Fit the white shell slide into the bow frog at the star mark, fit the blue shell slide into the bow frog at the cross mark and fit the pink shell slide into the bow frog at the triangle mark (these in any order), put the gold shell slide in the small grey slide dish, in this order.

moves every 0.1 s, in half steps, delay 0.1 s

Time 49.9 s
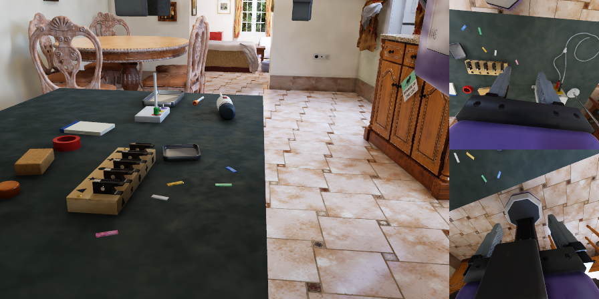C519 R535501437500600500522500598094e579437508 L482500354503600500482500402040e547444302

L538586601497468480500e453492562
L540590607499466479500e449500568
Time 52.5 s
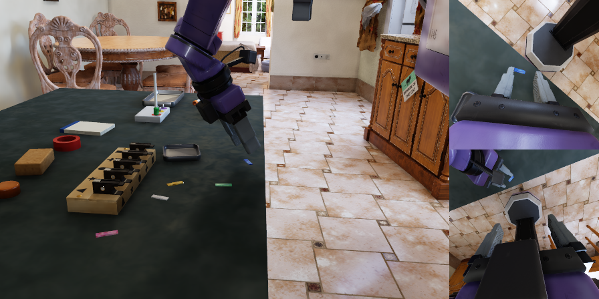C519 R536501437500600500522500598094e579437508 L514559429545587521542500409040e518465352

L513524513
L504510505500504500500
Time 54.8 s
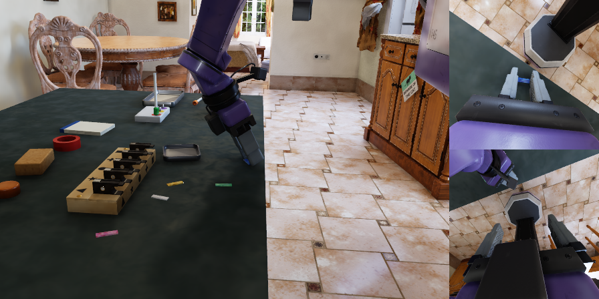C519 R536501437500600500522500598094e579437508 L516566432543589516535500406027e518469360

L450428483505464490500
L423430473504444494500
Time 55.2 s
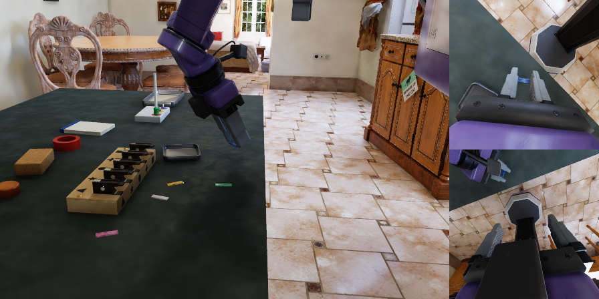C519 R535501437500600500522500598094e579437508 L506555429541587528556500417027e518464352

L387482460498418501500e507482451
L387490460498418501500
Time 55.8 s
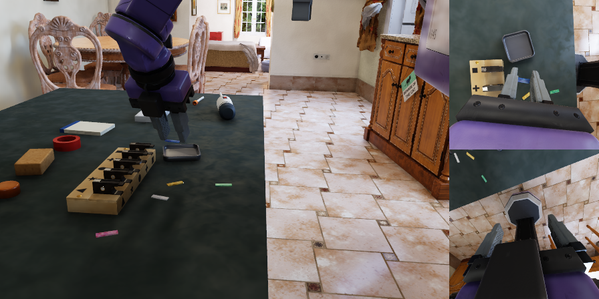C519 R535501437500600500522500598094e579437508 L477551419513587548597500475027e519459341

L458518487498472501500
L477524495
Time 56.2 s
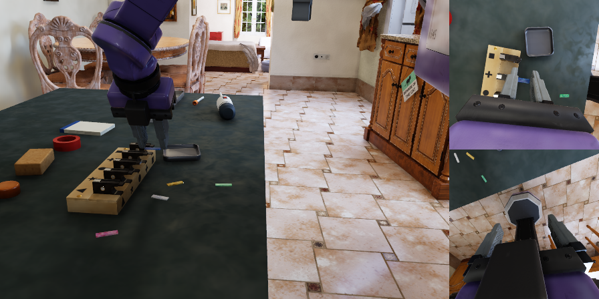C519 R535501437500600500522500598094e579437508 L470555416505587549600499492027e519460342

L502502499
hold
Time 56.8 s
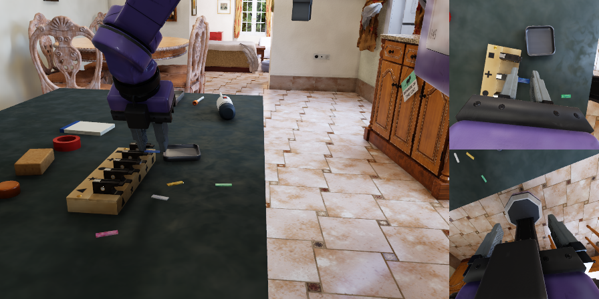C519 R535501437500600500522500598094e579437508 L470556416504587549600500492027e519461342

L500504500
L498502501
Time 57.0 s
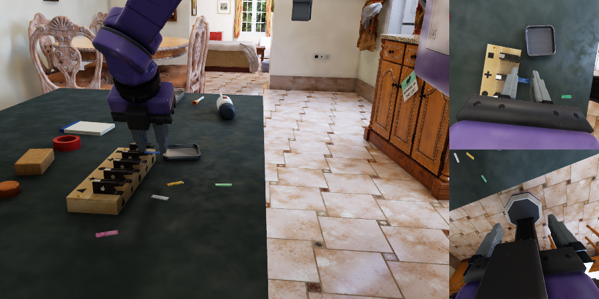C519 R535501437500600500522500598094e579437508 L470556417504587549600500492027e519461342

L496500499
L494500500
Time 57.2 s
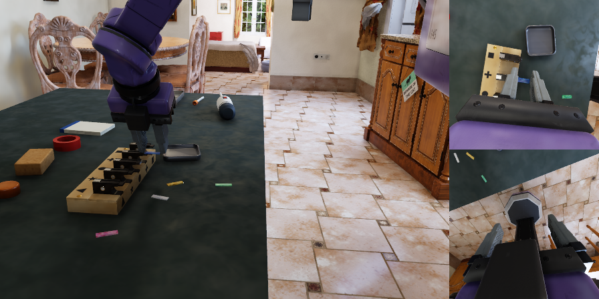C519 R535501437500600500522500598094e579437508 L470556417504587549600500492027e519461342

L494500500
hold
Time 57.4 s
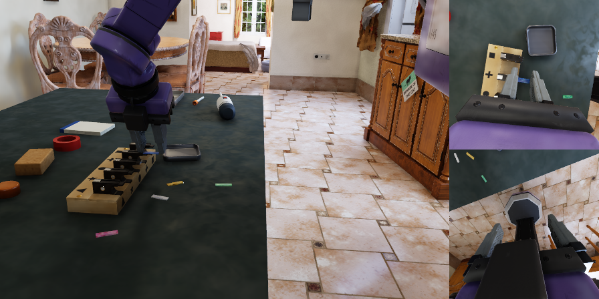C519 R535501437500600500522500598094e579437508 L469556416504587549600500492027e518461342

hold
hold
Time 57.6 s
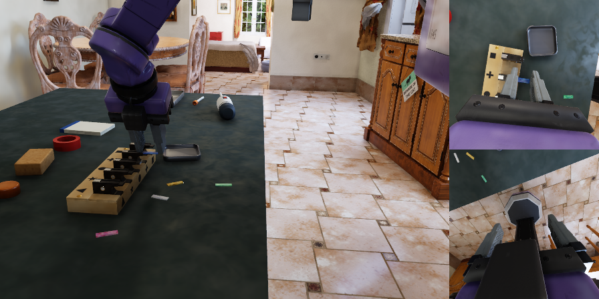C519 R535501437500600500522500598094e579437508 L469556417504587549600500492027e518462343

L494500500
L488500502
L485500501
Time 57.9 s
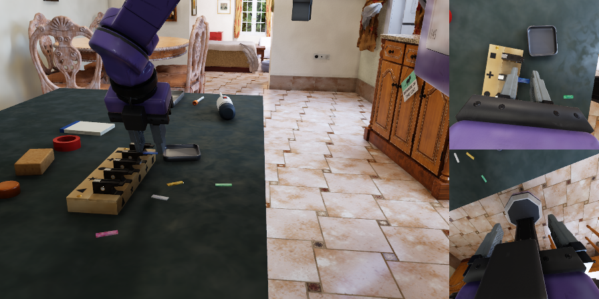C519 R535501437500600500522500598094e579437508 L469556417504587549600500492027e518462343

L485500501500502500505
hold
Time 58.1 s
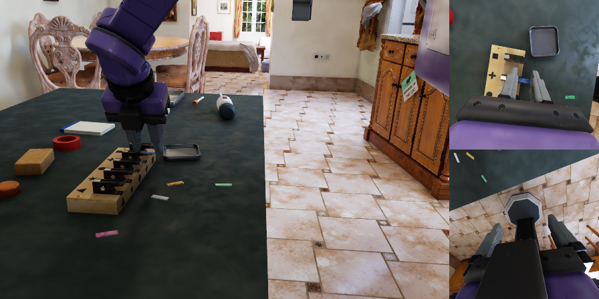C519 R535501437500600500522500598094e579437508 L467556417504587549600500492027e518463343

hold
hold
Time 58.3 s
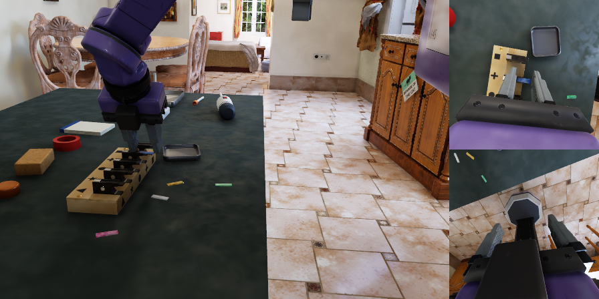C519 R535501437500600500522500598094e579437508 L466556417505587549600500491032e518464344

L500500500501498502500
L500500500501498508500
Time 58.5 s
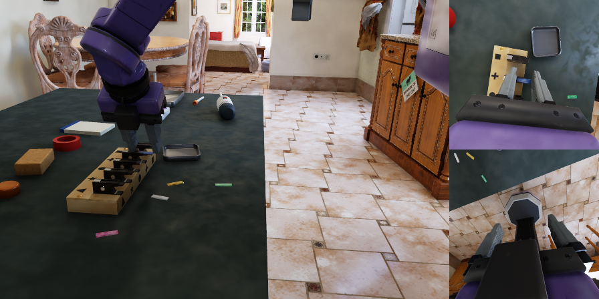C519 R535501437500600500522500598094e579437508 L466556417505587549600500491032e518464344

L498500501502500512500
L496498499503500514500
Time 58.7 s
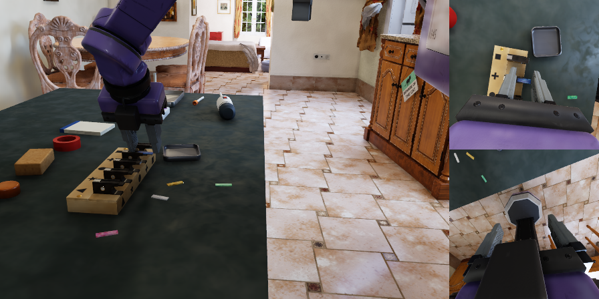C519 R535501437500600500522500598094e579437508 L466556417503587549600501491032e518463343

L494498500501500510500
L492498501500500506500
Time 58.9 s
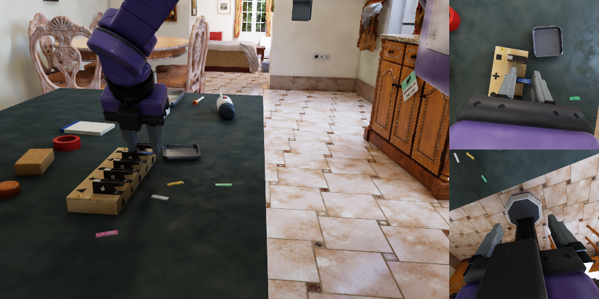C519 R535501437500600500522500598094e579437508 L466556417500587550599506491032e518462343

L490498501
L490498501
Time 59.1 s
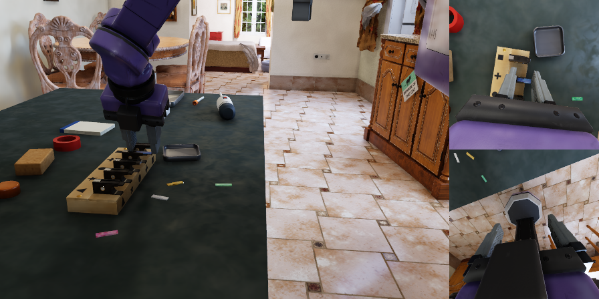C519 R535501437500600500522500598094e579437508 L465556417498587550599508491032e518461343

L490498501
L490498501
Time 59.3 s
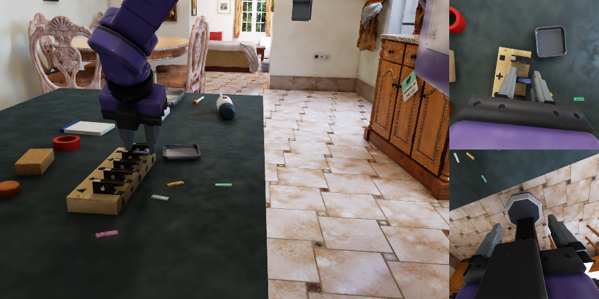C519 R535501437500600500522500598094e579437508 L464556417497587549599508491033e518462343

L487500500
L487500500
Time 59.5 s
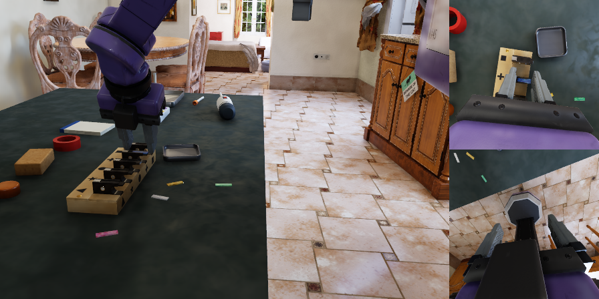C519 R536501437500600500522500598094e579437508 L464556417497587550599508491033e518462343

L488500502
hold
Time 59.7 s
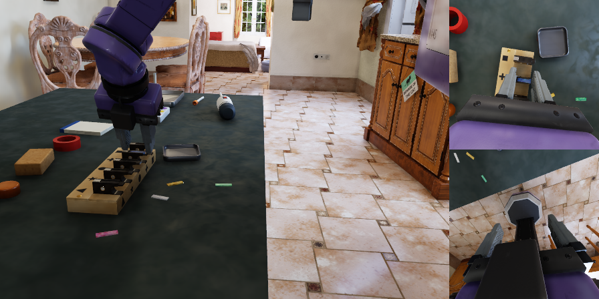C519 R535501437500600500522500598094e579437508 L463556417497587550599508491033e518463344

hold
hold
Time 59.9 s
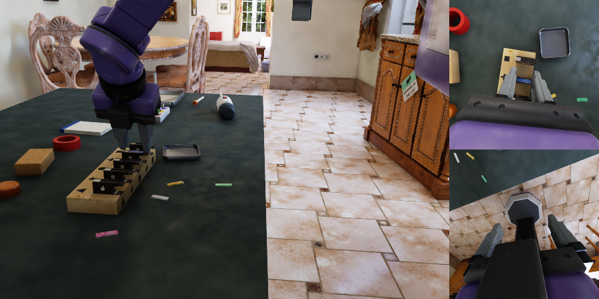C519 R535501437500600500522500598094e579437508 L462556417497587550599508491033e518463344

L502494499e501498491
L509484495500500500507
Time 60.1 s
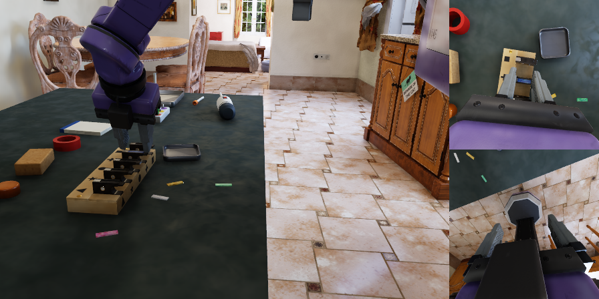C519 R536501437500600500522500598094e579437508 L462556417497587550599508491033e518463344

L520472478500504500500
L531464456501512496500
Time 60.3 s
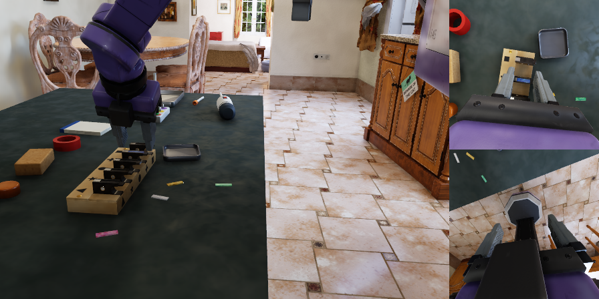C519 R535501437500600500522500598094e579437508 L463554417497587550599508491040e518463343

L552480421499520492500
L564504396500526487500
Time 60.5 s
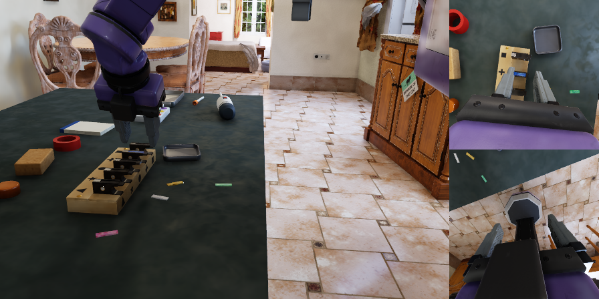C519 R535501437500600500522500598094e579437508 L466551412500587550599507487040e519460339

L564534396498526488500
L552552415499522490500
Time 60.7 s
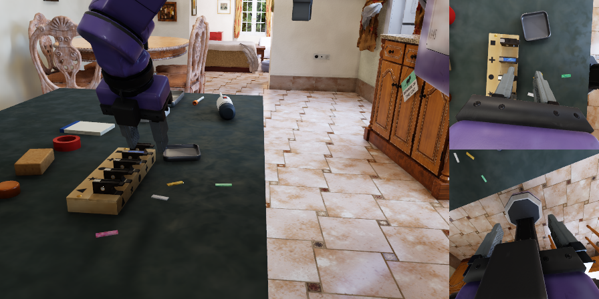C519 R536501437500600500522500598094e579437508 L472551403507587549598504479040e521458332

L535560448
L520556472499508496500
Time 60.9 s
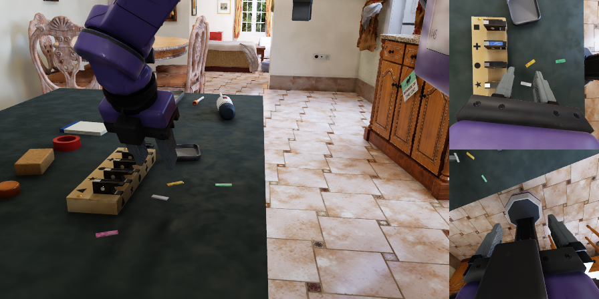C519 R535501437500600500522500598094e579437508 L476556395512587548596501473040e522460326

L509536490
hold
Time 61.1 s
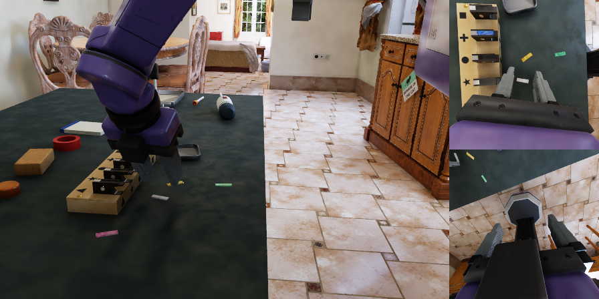C519 R535501437500600500522500598094e579437508 L477561393514587548596500471040e521463324

L500504500
hold
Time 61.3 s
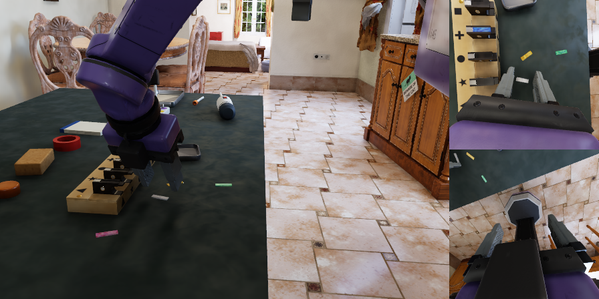C519 R535501437500600500522500598094e579437508 L477562393514587548596500471040e521464324

L500500500
L500502500500500500494e500508494
L502510499500502500500
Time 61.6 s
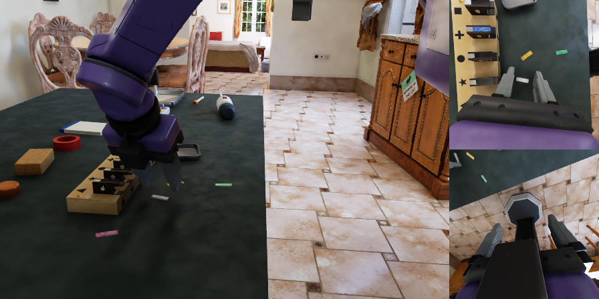C519 R535501437500600500522500598094e579437508 L477563393514587548596500471040e521464324

L502520499502506499500
L501524497
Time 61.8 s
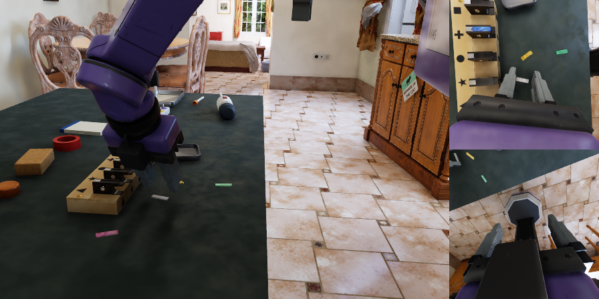C519 R535501437500600500522500598094e579437508 L477563393515587548596500471034e521465324

L500520500
hold
